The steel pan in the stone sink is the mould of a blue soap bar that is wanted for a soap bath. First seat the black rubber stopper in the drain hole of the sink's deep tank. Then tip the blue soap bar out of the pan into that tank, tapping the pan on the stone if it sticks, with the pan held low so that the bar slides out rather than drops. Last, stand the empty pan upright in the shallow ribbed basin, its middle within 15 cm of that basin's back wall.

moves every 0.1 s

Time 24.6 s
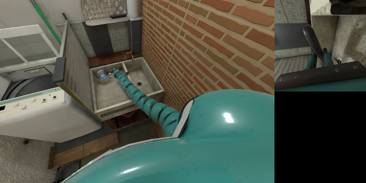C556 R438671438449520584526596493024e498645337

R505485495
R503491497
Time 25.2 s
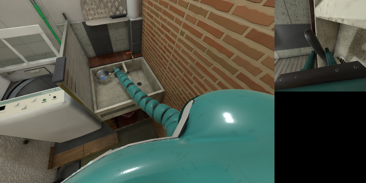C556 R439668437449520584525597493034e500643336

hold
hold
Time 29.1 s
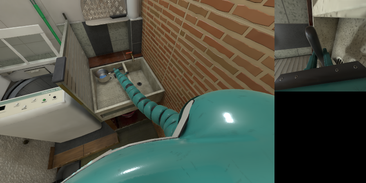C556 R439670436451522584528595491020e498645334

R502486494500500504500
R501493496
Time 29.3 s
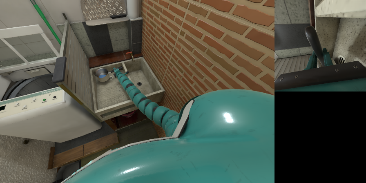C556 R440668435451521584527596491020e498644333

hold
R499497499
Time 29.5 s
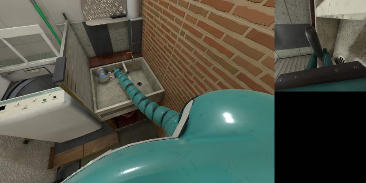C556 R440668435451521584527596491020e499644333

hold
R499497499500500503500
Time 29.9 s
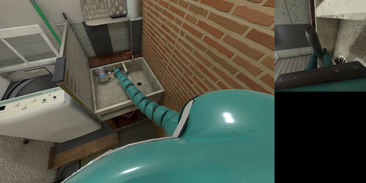C556 R440668435451521584526596492020e499644333

R500497498499500502500
hold
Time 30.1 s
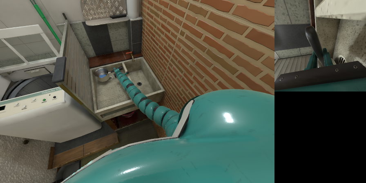C556 R440668435450521584526596491020e499644333

hold
hold
R506490501501501499500
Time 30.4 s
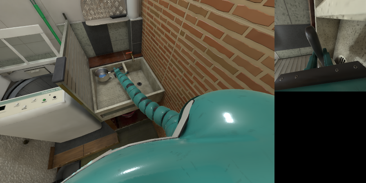C556 R440667435451521584526596491020e499643333

R515480503501503496500
R524469506501504493500
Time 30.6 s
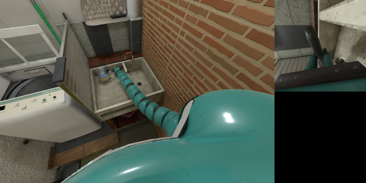C556 R443664436453523585530595491020e499642332

R530464508502505491500
R535462510502505491500
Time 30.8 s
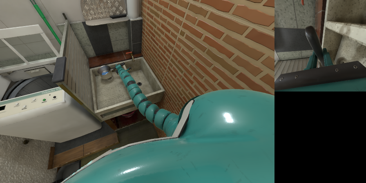C556 R449657438457525587537593491020e499638331

R534463510502504491500e496490498
R534462510502503491500e497490503
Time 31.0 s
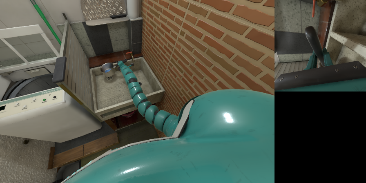C556 R457650441461528588544589491020e498635331

R532461510503502492500
R535463510503501492500e507488511
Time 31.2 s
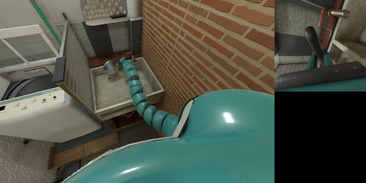C556 R464642443464530588551586492020e499632332

R535464510503499491500e511489514
R536464508504497491500
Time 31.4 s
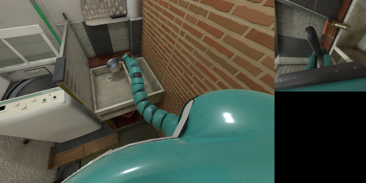C556 R471636445465531588557582493020e501630334

R536465506504495491500
R538470503503493490500
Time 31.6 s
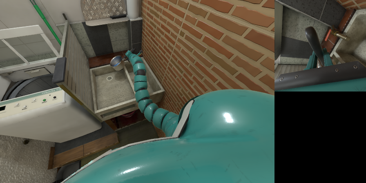C556 R479629446464532588564577497020e505627337

R539472501504492489500
R539479498504491489500
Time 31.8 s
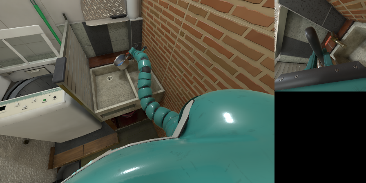C556 R487623446462534586570571503020e510624339

R535488497505490488500
R531497497506491488500
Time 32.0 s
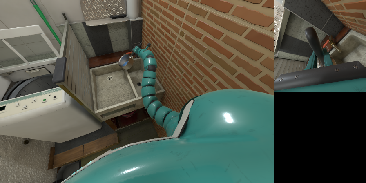C556 R495621446459535584576564510020e516623341

R527506497506491487500
R522516498506492487500
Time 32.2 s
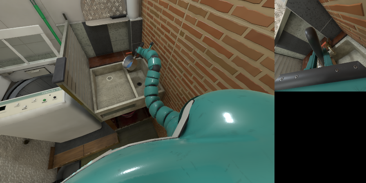C556 R501623445458536583581556517020e521625342

R516522500507493487500
R509531500508493488500
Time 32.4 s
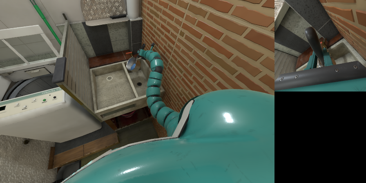C556 R505627446457536583586546524020e525628342

R503536500508493488500
R498540499508494488500
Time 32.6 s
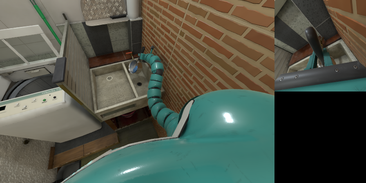C556 R506635446456535583588536531020e527633341

R493538499508494489500
R490537498507494491500
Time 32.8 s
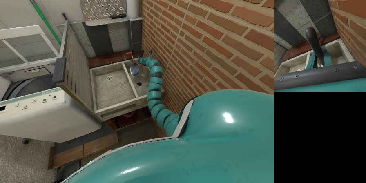C556 R505644446456534583589526537020e527638340

R489533498507494491500
R489529498508494490500
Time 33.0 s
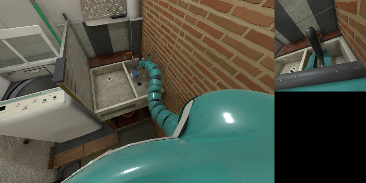C556 R502652446455533583589518542020e528643338

R488524498509494490500
R486517496509494489500
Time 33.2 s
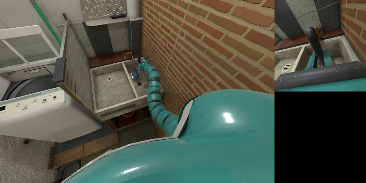C556 R500657446454531583588508546020e528646338

R487507496510494488500
R485500495511494488500
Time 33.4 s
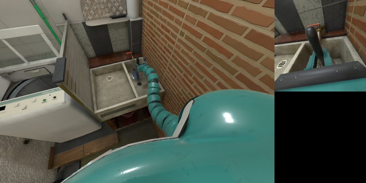C556 R498660446453530583587497550020e527648337

R485498494511494488500
R486498492510494488500
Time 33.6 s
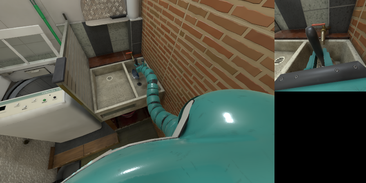C556 R494660445452527583583485553020e525650336

R487498491509495488500
R488499490508496488500e489503493
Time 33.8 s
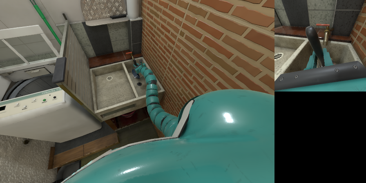C556 R492660444451527583580474555020e524651334

R488500490507496489500
R490500491506496491500
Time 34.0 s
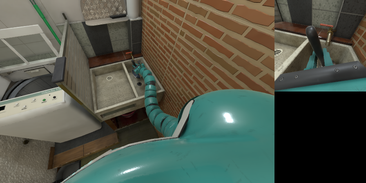C556 R490660442451527583576465555020e521651333

R490500492506497492500
R492500492505498492500
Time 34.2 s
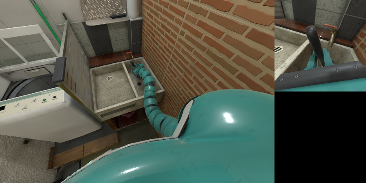C556 R488660440451527583572459556020e520652332

R493500492505498492500
R494499492505498493500
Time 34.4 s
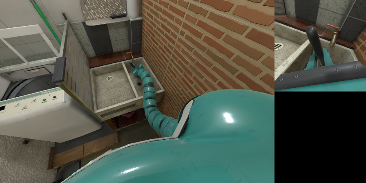C556 R486661439452527583569453556020e519652330

R494500492505498494500
R493500492504498494500
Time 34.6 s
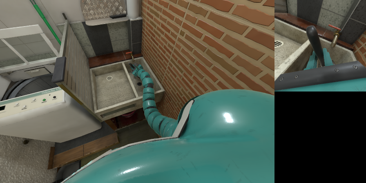C556 R485661438452527583566449555020e518653329

R493501492504498493500
R493501492504498493500
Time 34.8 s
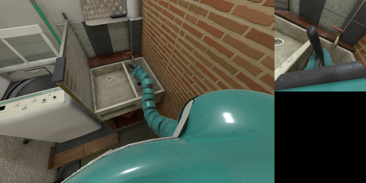C556 R484661436452527583563445555020e517654328

R494502492504498493500
R495501493504499494500
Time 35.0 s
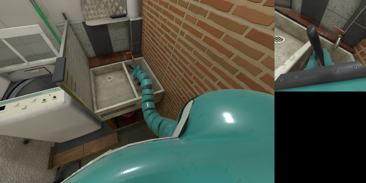C556 R483662435452528583559440554020e516655326

R497500495503499496500
R498498497502499498500
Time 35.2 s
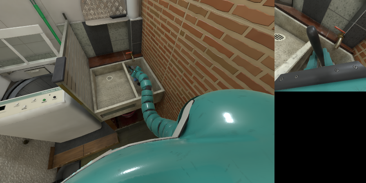C556 R482663434452528583557438554020e516656325

R499497498502500499500
hold
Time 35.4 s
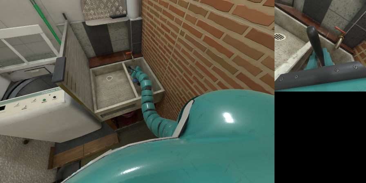C556 R482663434452528583557437553020e516656325

R499498498501500499500
hold
